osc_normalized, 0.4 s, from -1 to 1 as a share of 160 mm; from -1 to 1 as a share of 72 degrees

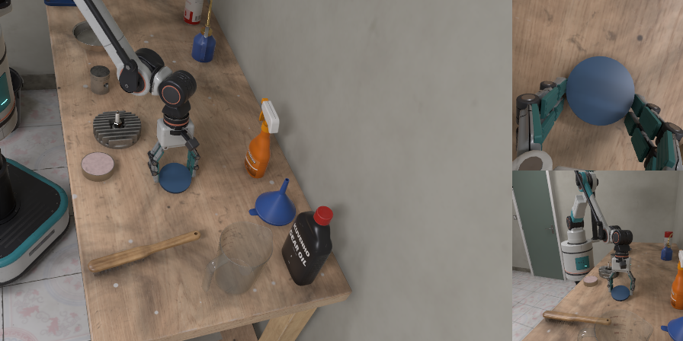R 743 19 23, 13 -12 -98, -68 -74 0, 89. Camera 1132 -779 1019, -14 68 -72, 88 42 22

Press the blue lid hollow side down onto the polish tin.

[-0.098, -0.055, 0.178, -0.001, 0.004, -0.037, -0.38]
